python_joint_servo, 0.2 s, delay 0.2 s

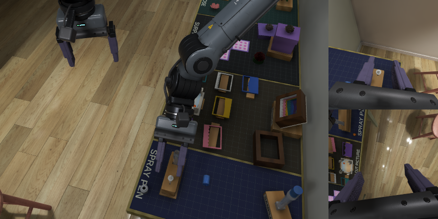R joints 136 0 -117 90 -61 46 -22, 459 41 303, 1 3 -100, 40 -91 -2, 94. L joints -56 140 32 113 -28 -35 -28, 616 275 141, 76 4 -64, 5 -100 0, 40. Torso joints 536. Base. Camera 881 335 752, -57 -16 -81, -27 96 0
right.servo_j([2.381, 0.000, -2.050, 1.567, -1.056, 0.802, -0.392])
right.gripper.move(0.094)
left.servo_j([-0.984, 2.450, 0.556, 1.975, -0.483, -0.608, -0.485])
left.gripper.move(0.040)
torso.move(0.536)
base.move(0.000, 0.000, 0.000)

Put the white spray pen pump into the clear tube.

left.servo_j([-1.040, 2.453, 0.531, 1.953, -0.413, -0.641, -0.522])
left.gripper.move(0.022)
